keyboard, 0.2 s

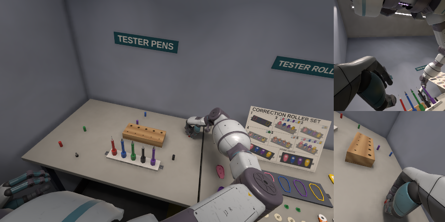R 214 735 747, -6 100 5, -73 -8 68, 0, tips 22 43 153, 24 72 154, 9 54 91. L -418 632 323, 74 26 62, -20 96 -17, 30, tips 22 -33 154, 30 -83 155, 6 -84 154. Base. Camera 1598, 5 60 80, 100 -8 0

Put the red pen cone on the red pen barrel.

R> a1 r7 middle 0 1 -2
